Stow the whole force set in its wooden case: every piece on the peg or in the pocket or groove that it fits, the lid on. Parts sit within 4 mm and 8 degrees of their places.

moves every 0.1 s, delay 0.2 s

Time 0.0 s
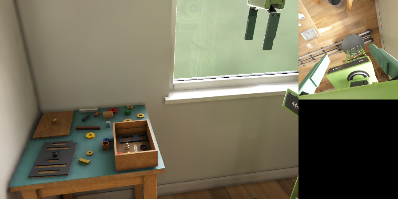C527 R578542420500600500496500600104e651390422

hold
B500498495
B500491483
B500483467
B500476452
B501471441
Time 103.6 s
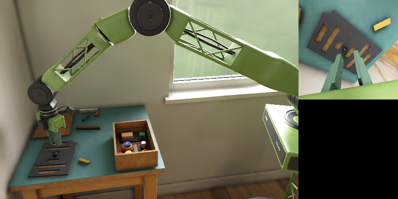C527 R406658452501600500582500442026e501531453

hold
R501501500
hold
hold
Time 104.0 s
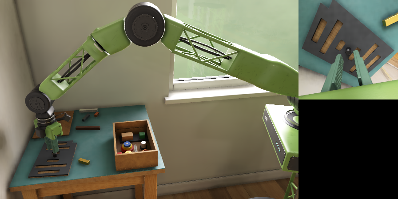C527 R404662452500600500581500442026e500533453

hold
R500505500
R501512501
R501516501
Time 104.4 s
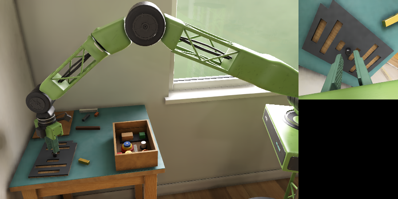C527 R404663452500600500581500442026e499533453

R500515500
R500512500
R500509500
R500504500
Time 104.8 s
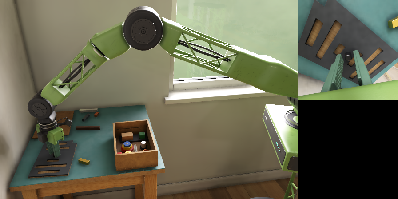C527 R405669452500600500581500442026e498537453

hold
R500500500500500500474
hold
hold
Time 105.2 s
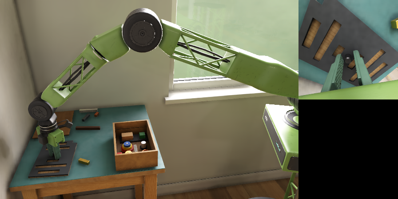C527 R405670452500600500581500442026e498538453

hold
hold
hold
hold
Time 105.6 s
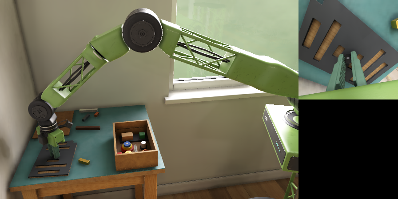C527 R405671452500600500581500442015e497538453

hold
R501494500500497500500
R502488500500492500500
R505483501500488500500
R507482501500485500500
R510481502500483500500
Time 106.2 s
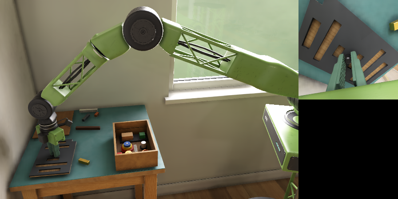C527 R405667452500600500586500449015e499534453

R512482502500482500500
R514485502500481499500
R515485502500482499500
R516486503500482500500
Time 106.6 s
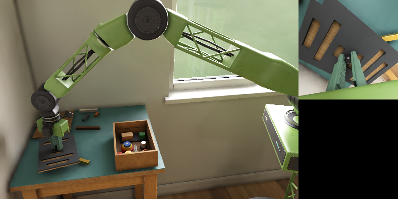C527 R410659453499600500596501473015e503525454

R516486503500482500500
R516487503500482499500
R517488502500482499500
R518489503500482500500
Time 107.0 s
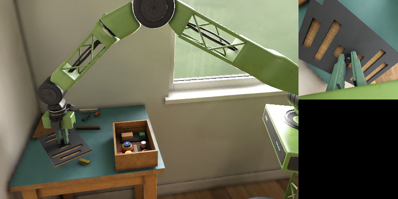C527 R417653454500600500600500502015e508516454

R518490503500482500500
R518491503500482500500
R518491502500482500500
R519490503500482499500
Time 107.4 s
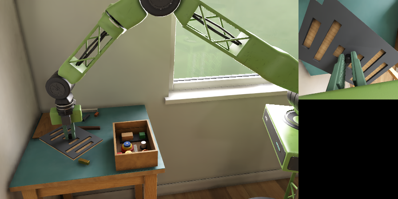C527 R425649455500600500595500530015e513508455

R519491503500482499500
R519492503500482500500
R519492503500482500500
R518493503500482500500
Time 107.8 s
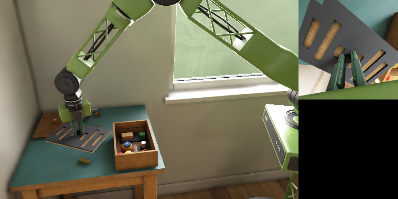C527 R433645457500600500583500555015e518501456

R519494503500482499500
R519494503500482499500
R519494503500482500500
R520494503500482500500
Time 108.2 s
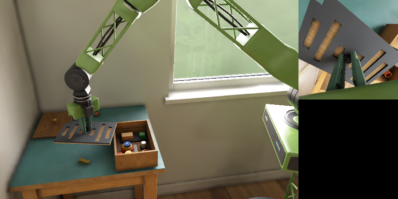C527 R442642458500600500564500576015e523495457

R519495503500482500500
R519495503500482500500
R520496503500482499500
R519496503500482499500
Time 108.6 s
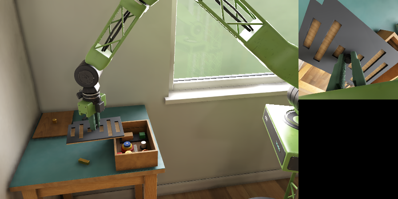C527 R450640459499600500540500592015e528489457

R518496504500482500500
R519497504500482500500
R519498503500482500500
R518498502500482500500
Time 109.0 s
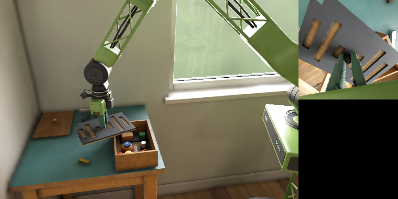C527 R459638460500600500513500599015e532484458

R519498503500482499500
R518500503500482499500
R517501503500482500500
R518501502500482500500
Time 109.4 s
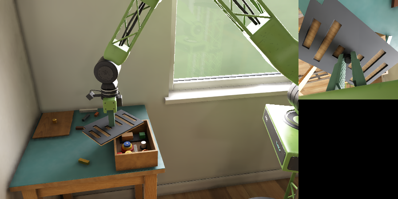C527 R467638461500600500485500599015e535480459

R517501502500482500500
R517503503500482500500
R516504503500482500500
R515505503500482500500
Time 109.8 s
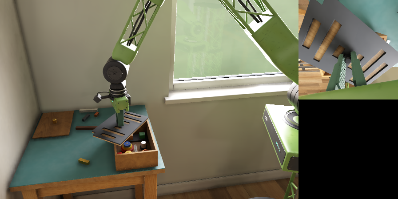C527 R475638462500600500458500591015e538478460

R515506502500482500500
R514508502500482499500
R512510502501482500500
R509512502500483500500
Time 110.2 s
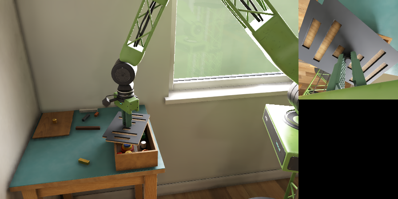C527 R482641463500600499434500575015e539477461

R508513501500485500500
R505513501500489500500
R502510500500492500500
R501505500
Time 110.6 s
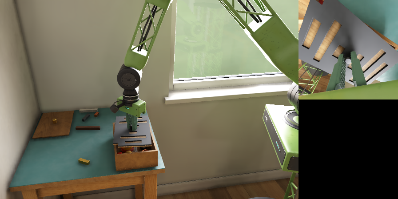C527 R486647464500600500417500556015e536480461

R500501500500499500500
hold
hold
hold
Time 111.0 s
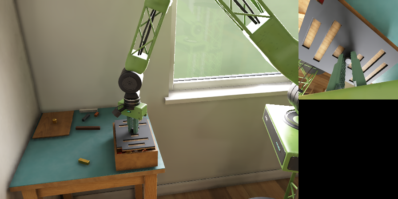C527 R486649464500600500415500552015e535481461

R501501500
R501503500
R500504500
R500505500
R500505500
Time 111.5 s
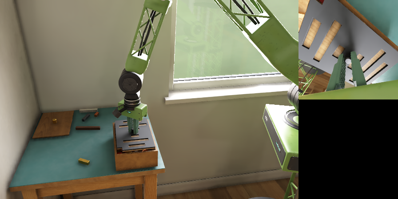C527 R486650464500600500415500552015e534482461

R500505500
R500505500
R500505500
R500504500
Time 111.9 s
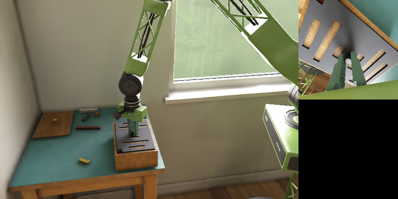C527 R486652464500600500415500552015e533483462

R500504500
R500504500
R500505500
R500505500
